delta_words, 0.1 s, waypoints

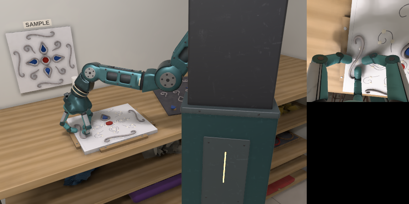R -290 524 917, 0 100 0, 99 0 15, 25, tips 0 -24 136, 17 10 136, -17 10 136. Base. Camera 538, -2 41 91, 100 4 0

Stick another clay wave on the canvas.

R down 1 tipaway 0 close 6t500505499i497498498m504498498 B500500500
